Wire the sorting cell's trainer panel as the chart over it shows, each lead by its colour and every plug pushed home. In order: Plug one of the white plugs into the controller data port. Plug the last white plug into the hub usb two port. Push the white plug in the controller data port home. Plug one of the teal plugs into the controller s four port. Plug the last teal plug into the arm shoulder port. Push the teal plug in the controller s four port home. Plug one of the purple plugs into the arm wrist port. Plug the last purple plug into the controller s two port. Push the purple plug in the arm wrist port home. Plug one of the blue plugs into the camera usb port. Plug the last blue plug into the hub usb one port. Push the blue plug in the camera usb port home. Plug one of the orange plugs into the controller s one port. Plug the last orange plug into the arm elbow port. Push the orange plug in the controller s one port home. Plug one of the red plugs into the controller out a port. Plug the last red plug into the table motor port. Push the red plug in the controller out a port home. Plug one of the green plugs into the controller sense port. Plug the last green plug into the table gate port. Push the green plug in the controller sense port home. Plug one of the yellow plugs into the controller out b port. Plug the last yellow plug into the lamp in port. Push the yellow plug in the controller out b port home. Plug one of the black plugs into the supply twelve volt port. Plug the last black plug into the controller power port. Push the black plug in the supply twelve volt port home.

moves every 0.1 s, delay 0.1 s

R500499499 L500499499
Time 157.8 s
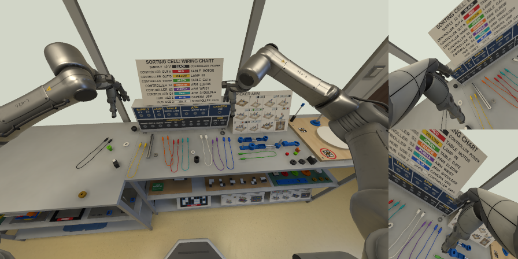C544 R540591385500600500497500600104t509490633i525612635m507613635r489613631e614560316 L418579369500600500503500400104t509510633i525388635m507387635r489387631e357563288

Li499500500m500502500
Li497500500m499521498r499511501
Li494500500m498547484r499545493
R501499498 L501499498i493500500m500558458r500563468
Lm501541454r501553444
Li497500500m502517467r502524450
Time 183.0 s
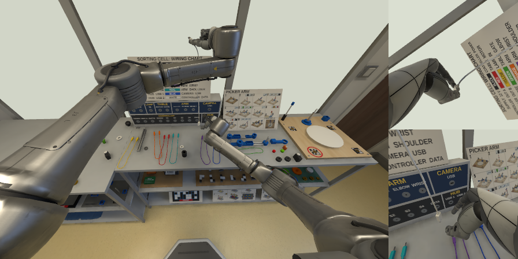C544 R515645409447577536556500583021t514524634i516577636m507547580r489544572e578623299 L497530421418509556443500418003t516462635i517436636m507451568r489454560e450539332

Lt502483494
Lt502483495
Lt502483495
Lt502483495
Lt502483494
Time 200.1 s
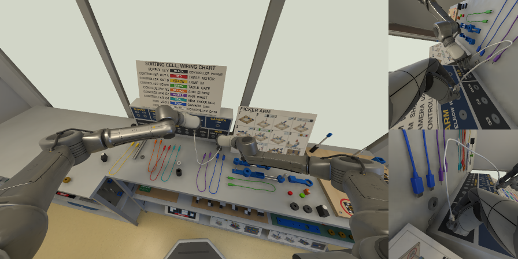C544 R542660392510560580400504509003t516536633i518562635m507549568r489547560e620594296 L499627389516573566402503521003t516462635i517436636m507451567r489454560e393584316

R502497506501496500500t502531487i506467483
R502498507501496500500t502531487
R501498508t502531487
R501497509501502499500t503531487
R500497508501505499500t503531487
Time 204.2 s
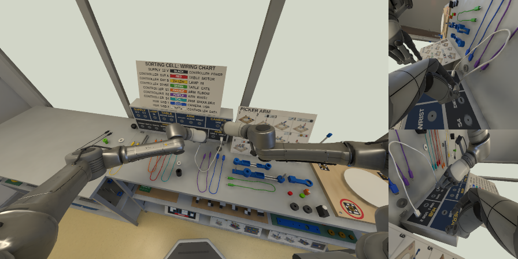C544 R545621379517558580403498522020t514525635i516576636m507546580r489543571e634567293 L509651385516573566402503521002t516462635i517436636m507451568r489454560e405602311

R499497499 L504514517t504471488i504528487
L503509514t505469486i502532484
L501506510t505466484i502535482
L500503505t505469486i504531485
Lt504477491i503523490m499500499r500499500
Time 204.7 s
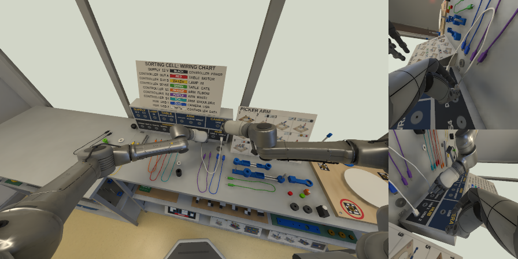C544 R545620378517558580403498522020t514525635i516576636m507546580r489543571e634567292 L511658392516573566402503521002t517461635i518436636m507451568r489454560e411601314

Lt504483494i502517494
hold
Li503517494
Lm500500501
hold
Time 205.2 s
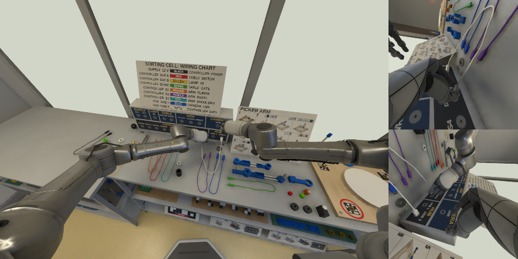C544 R545620378517558580403498522020t514525635i516576636m507546580r489543571e634567292 L511658393516573566402503521002t516462634i517435636m507451567r489453560e411601314

L499499498
hold
hold
hold
L498500503500502500500
L497500507500504500500
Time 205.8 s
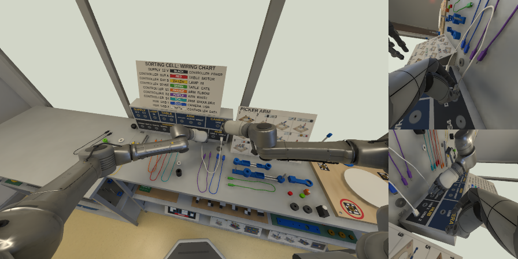C544 R545620378517558580403498522020t514525635i516576636m507546580r489543571e634567292 L511658392516573566402503521002t516462634i517435636m507451568r489453560e411601314

L497499509t504482494i503519493r500501501
L498499507
L500499504t504483495i503518494
L500499503t504482494i503519493
L500499504t504478492i503522491
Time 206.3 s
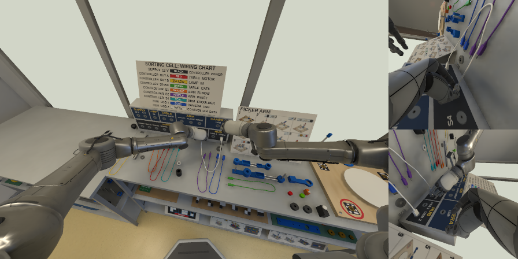C544 R545620378517558580403498522020t514525635i516576636m507546580r489543571e634567293 L511658396519573566403503524002t516462635i517436636m507451568r489454560e412595319

L500499505t505475490i504526489
Lt505472488i505528487
L499500503t505469486i506531485
Lt506466484i505535482
Lt506467484
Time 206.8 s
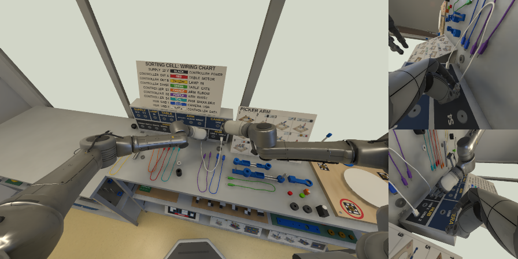C544 R545620379517558580403498522020t514525635i516576636m507546580r489543571e634567293 L511658397519573565403503524001t517461634i518436636m507451568r489454560e413593320

Lt506467485i506534483
Lt506467484
L499500504
L499500505
hold
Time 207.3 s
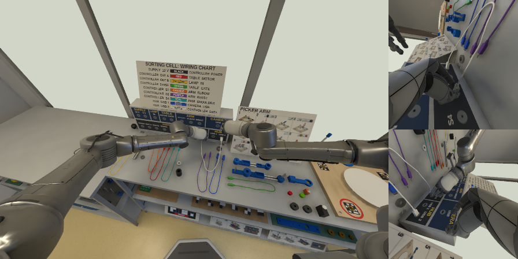C544 R545620379517558580403498522020t514525635i516576636m507546580r489543571e634567293 L511658398519573565403503524001t517461634i517436636m507451568r489454560e413593320

hold
L499500502
L499500501t505475490i505527489
Lt501491497i501509497
Lt500501500i501500500
Li500499500
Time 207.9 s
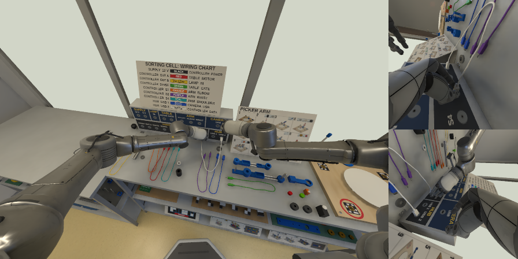C544 R545620379517558580403498522020t514525635i516576636m507546580r489543571e634567293 L511658397519573565403503524002t517461634i517435636m507451568r489454560e413593320

Lt500501500
Li500500499
Lt500502500i500498500
Lt499505499i499496499m500501503r500501503
Lt499506500m500501504r500502506
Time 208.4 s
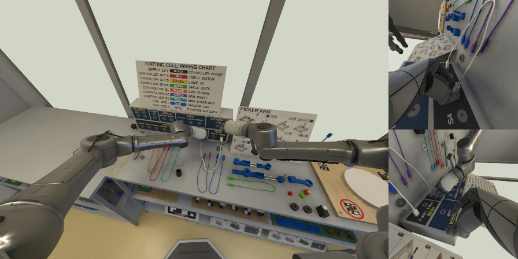C544 R545620378517558580403498522020t514525635i516576636m507546580r489543571e634567292 L511658398518573566403503524006t516464634i517432636m507451568r489454560e413593319

Lt499503500i499499499m500501508r500503507
Lm500500505r500502507
L500501496m500500505
L501502495500499499500t500499500i500501500m500500505r500500503
Lt501496500i501504500
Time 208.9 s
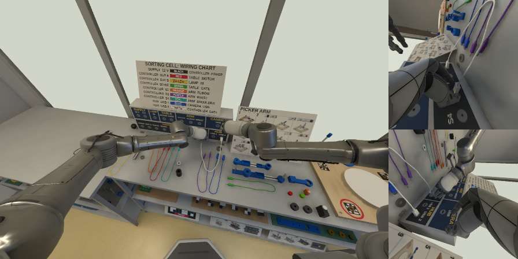C544 R545620378517558580403498522020t514525635i516576636m507546580r489543571e634567292 L511659397518573566403503524011t515468634i516430635m507453575r489457570e413593319

Lm500500503
Lt500496500i500504500
Lt501497500i500504500
L499499498t501497500i500504500
Lt500499500i500501500
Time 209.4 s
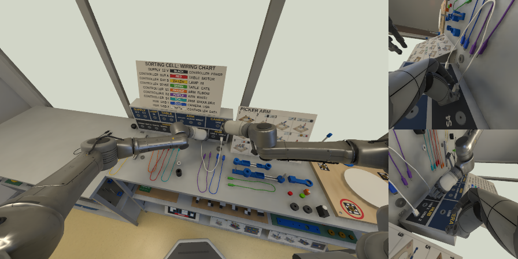C544 R545620378517558580403498522020t514525635i516576636m507546580r489543571e634567292 L511659397518573566403504523005t516464634i517434635m507453580r489457571e413595318

Lt501488496i502512496m500500498r500500499
Lt502476490i504524490m500500496r500500497
Lt504468485i506531484
Lt503469486i506530485m500500497r500500497
L500499500500502500500t503469486i506531485m500500497r500500497
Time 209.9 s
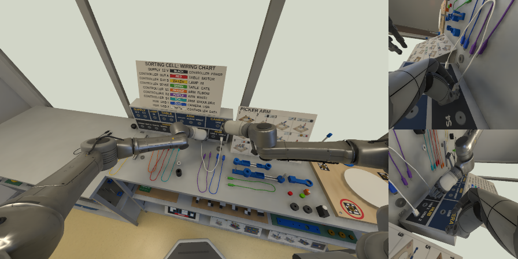C544 R545620378517558580403498522020t514525635i516576636m507546580r489543571e634567292 L511659397518573566403504523001t517462633i517436635m507453577r489457569e413595318

L500499502500505500500t503469486m500500497r500500497
L500499503500508500500t503469486m500500497r500500497e512462521
L499499506501508500500t503469486m500500497r500499497e517457523
R500500500 L498498508501506500500t503469486m500500497r500499497e514471515
L500496507501504501500t503469486m500500497r500499497
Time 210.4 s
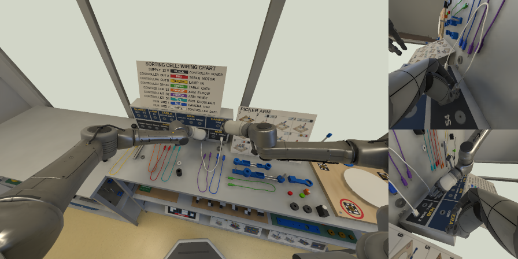C544 R545620379517558580403498522020t514525635i516576636m507546580r489543571e634567293 L511660398525573564405504532001t517461633i518436635m507452572r489456564e416583325

L500497505500504501500t503470486m500500497r500499498
L500497505500504500500t503470486m500499497
L500498505500504500500t503470486r500498499
L501499506501504500500t503470487
L501499506501500500500t503471487
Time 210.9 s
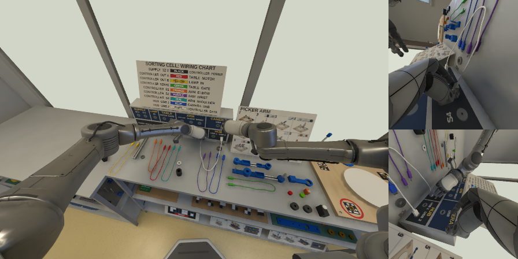C544 R545619379517558580403498522020t514525635i516576636m507546580r489543571e634567293 L511659399529573562408504539001t517460633i518435635m507452568r489455561e417584325

L502499506501496500500t503471487
L501499506501493501500t503471487e505490505
L502498502501493500500t502477491i504525490e503488505
L502498501t501492498i501509498
Lt500501500i501500500
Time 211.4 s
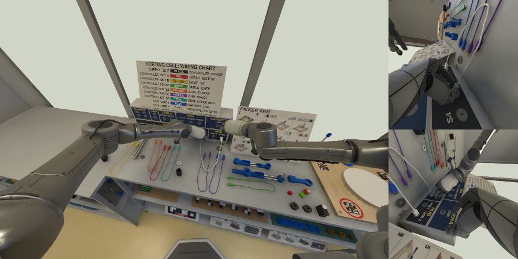C544 R545620379517558580403498522020t514525635i516576636m507546580r489543571e634567293 L511659400525573563406503533001t517460633i517435635m507451568r489453560e417580327

Li501500500
Lt500501500i500500499
Lt500502500i500500499
Lt499504500i500499499
Lt498511501i499495500m500501503r500501503
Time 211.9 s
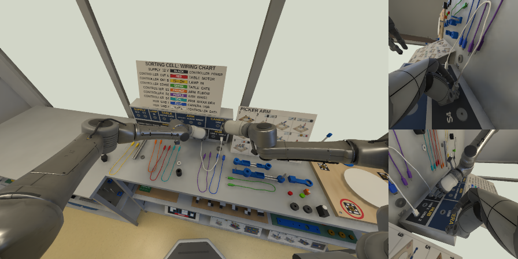C544 R545620379517558580403498522020t514525635i516576636m507546580r489543571e634567293 L511659400525573564406503533003t517461632i517431635m507451568r489453560e417580326

Lt497516502i499491500m500501506r500501506
Lt497519502i499493500m500500507r500501506
Lt497520503i500498500m500500507r500501506
Lt497520503m499500506r500502505
L498498501t496520503i500501500m499500502
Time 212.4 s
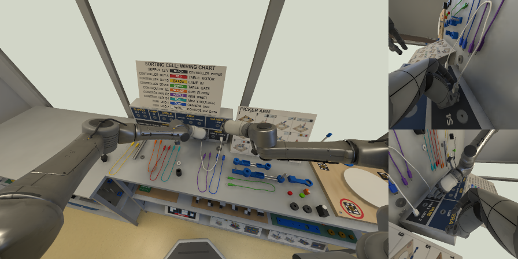C544 R545620378517558580403498522020t514525635i516576636m507546580r489543571e634567293 L512659399525573564406503533013t516467632i516423635m507452575r489455567e417580326

L497499500501496500500t496521503m500500502r500501502e497513495
L499499498500493500500t496522502m500500502e493528488
L500498496500492500500t496522502r500500501
L500498498501495500500
Lt499507500
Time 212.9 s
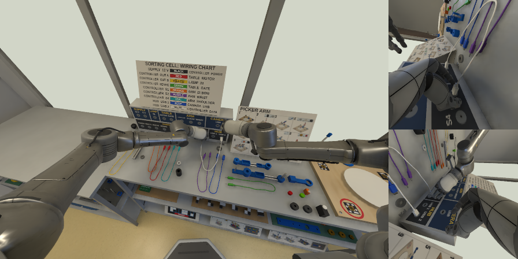C544 R545620379517558580403498522020t514525635i516576636m507546580r489543571e634567293 L511659398519574565403503525029t513484635i517424635m507453580r489457571e415590322

Lt500501500
L499498499501500499500t500498500
Lt501495501
Lt501492500
Lt502491500
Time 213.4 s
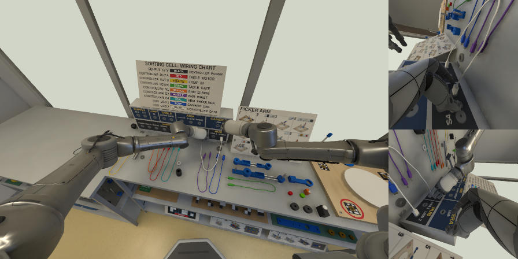C544 R545620378517558580403498522020t514525635i516576636m507546580r489543571e634567292 L511659398518573566403503523032t512486635i517424635m507453580r489457571e414594319

Lt502490499
Lt501492499
L500496495
L499492492500499500500t500498500
L499485487
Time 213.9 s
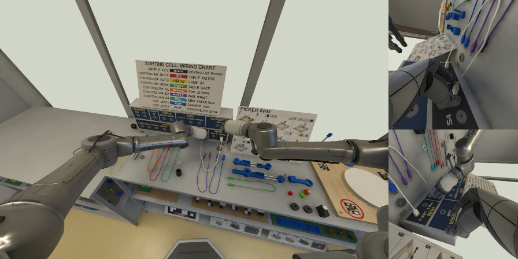C544 R545620378517558580403498522020t514525635i516576636m507546580r489543571e634567292 L511658397518573566403503523019t515474634i517424635m507453580r489457571e413594318

L498478483500498500500t500501500
L497469479
L496463477
L496456476
Rt501503500i500498500 L495453475500499500500t500499500
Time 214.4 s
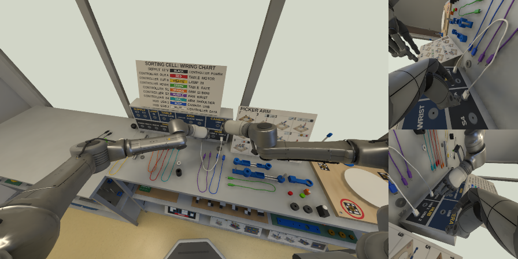C544 R545620378517558580403498522020t514525635i516576636m507546580r489543571e634567292 L510646389516573566402503521020t514474634i517424635m507453580r489457571e406596315

R497499499t501505500i500495500 L493451476t500497500i500502500
R495500499t501509498i501491498 L491454478498499500500t501491498i501508498m500500499r500500498
R487503499t500502500i500498500e492505510 L485462484495498498500t500499500i500502500m500500501r500500499
R478506499t500504499i500497499e487508516 L479472491491496497500m500500501r500500501
R469509499499499500500t501511497i501490497m500501498r500500498 L470482498487493496500i499497501r500500501
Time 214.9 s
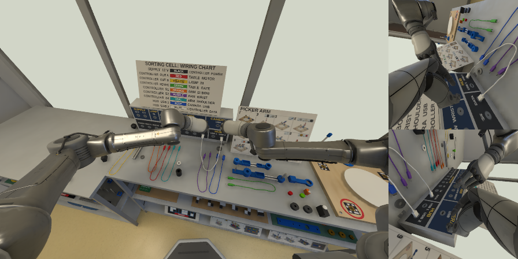C544 R541621379517558580403498522011t515531634i517570635m507546580r489543571e631569296 L505622378516575564402505518013t515470634i517428635m507453580r489457570e393585315

R462510500t500499500i499500500m500501501r500500501 L465488503485491495500
R459511499498499500500 L463491505484491495500
R459512498 L463492505484491495500
R460511499499499500500i500502501 L463492505484491495500
R460511499499499500500e468514523 L462492505484490495500
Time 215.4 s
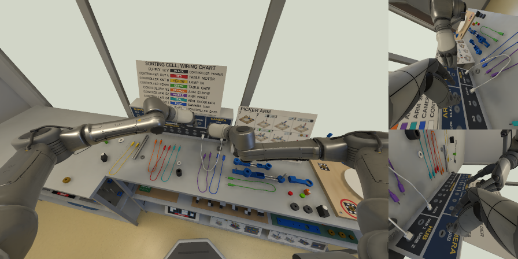C544 R525626379516560579402498521011t515531634i516570635m507547580r489543572e621576305 L489617379514587546401515502017t515472634i516426635m507453580r489457571e383577311

R460511499498499500500 L462492505484490495500
R460512499 L463493505484491495500
R460511499499499500500 L463493505484491495500
R460512499499499500500 L463492505484491495500
R460511499498499500500 L463493505484491495500
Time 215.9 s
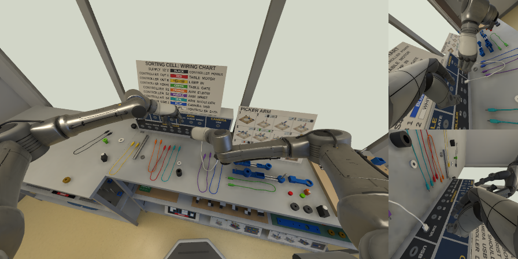C544 R502634379515562577402499520012t515530634i517570636m507547581r489543572e600586317 L468614381518596520405522477017t515472634i516426635m507453580r489457571e372567305

R460512499e463510514 L463494506484491495500
R461511499499499500500 L463494506484490495500
R461511499499499500500 L463494505484490495500
R464514498498499501500 L464494505485491495500
R468516498499499501500 L466494505485492496500
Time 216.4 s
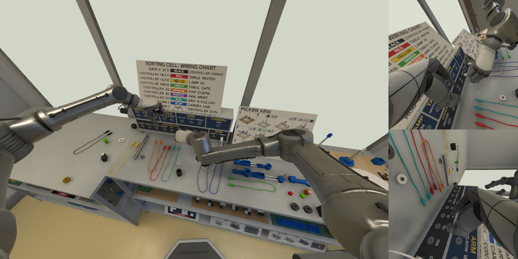C544 R483640379515564576402500519012t515530634i517570636m507547581r489543572e585590322 L451612384525597498412522457017t515472634i516426635m507453580r489457571e369565302

R478523499 L470495504486493496500e501495502
R487529499500499500500 L474495503488493497500
R495534499e488519491 L478495503490494498500
R499533499 L482495502492495498500
R501527499 L487497501494496498500
